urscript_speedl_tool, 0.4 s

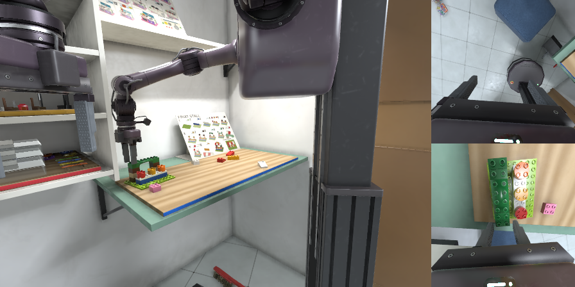R -341 196 798, 0 100 0, 79 0 -61, 40. L -205 49 251, 0 100 0, 19 0 98, 110. Base. Camera 308, -1 17 98, 100 4 0

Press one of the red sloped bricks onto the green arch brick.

speedl(in_tool([0.177, 0.042, -0.049, 0.00, -0.01, -0.69]), a=5) # right
rq_move(119) # right
speedl(in_tool([-0.001, 0.000, 0.000, 0.00, 0.00, 0.00]), a=5) # left
rq_move(0) # left
set_base([0.000, 0.000, 0.000])
